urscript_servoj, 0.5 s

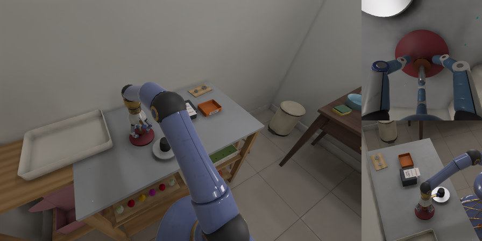R joints -11 51 10 67 -9 62 -55, 624 168 47, 1 0 -100, 22 97 0, 52, tips 0 -34 147, 29 17 147, -30 17 147. Torso joints 472. Base. Camera 18 127 698, 67 -21 -71, -30 -95 0
servoj([-0.1950, 0.8889, 0.1744, 1.1737, -0.1535, 1.0821, -0.9677])
rq_move(162)
set_thumb([0.000, -0.034, 0.147])
set_index([0.029, 0.017, 0.147])
set_middle([-0.030, 0.017, 0.147])
set_torso([0.472])
set_base([0.000, 0.000, 0.0000])

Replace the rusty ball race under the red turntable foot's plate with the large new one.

rq_move(217)
set_thumb([0.000, -0.026, 0.147])
set_index([0.022, 0.013, 0.147])
set_middle([-0.024, 0.013, 0.147])
